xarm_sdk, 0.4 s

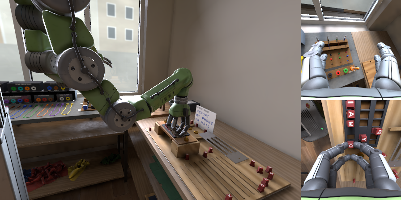R 502 -245 104, 1 -2 -100, 94 -33 2, 9, tips 18 -12 147, 18 13 148, -18 6 146, -18 -7 146. L 499 572 352, 59 52 -62, 78 -57 26, 126, tips 18 74 147, 18 -74 147, -18 -74 147, -18 74 147. Base. Camera 3 -591 425, 65 71 -27, 75 -66 5
right.set_servo_cartesian([501.9, -245.0, 103.9, 179.0, 0.8, 70.4])
right.set_gripper_position(58)
right.move_thumb(18.4, -12.0, 147.2)
right.move_index(18.4, 12.7, 147.7)
right.move_middle(-18.4, 5.9, 146.4)
right.move_ring(-18.4, -7.3, 146.0)
left.set_servo_cartesian([498.6, 571.8, 352.0, 157.4, -48.0, 70.8])
left.set_gripper_position(850)
left.move_thumb(18.4, 74.0, 146.6)
left.move_index(18.4, -74.1, 146.5)
left.move_middle(-18.4, -74.1, 146.5)
left.move_ring(-18.4, 74.1, 146.5)
base.move(0.0, 0.0, 0.0)

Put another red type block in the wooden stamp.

right.set_servo_cartesian([501.8, -245.1, 108.8, 179.1, 0.9, 69.8])
right.set_gripper_position(107)
right.move_thumb(18.4, -16.5, 147.3)
right.move_index(18.4, 17.4, 147.8)
right.move_middle(-18.4, 11.4, 146.5)
right.move_ring(-18.4, -13.3, 146.1)
left.set_servo_cartesian([498.5, 571.7, 352.1, 157.3, -48.1, 70.9])
base.move(-0.2, 0.0, 0.0)
